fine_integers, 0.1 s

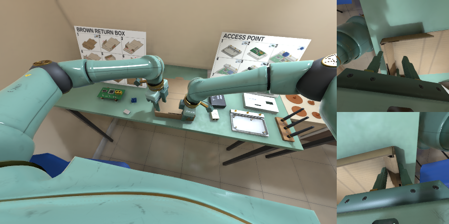R 453 -6 839, -1 16 -99, -100 -5 0, 31. L 462 115 898, -2 -11 -99, 95 -31 2, 51. Base. Camera 137 14 1351, 53 10 -84, 19 -98 0
45267,-617,83857,-21943,20867,1737,3107,46182,11505,89783,24695,17998,-1225,5142,0,0,0

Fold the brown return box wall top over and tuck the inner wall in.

45275,-693,83516,-21950,20917,1768,3016,44920,10882,88230,21455,21560,-1604,4642,-9,-6,0
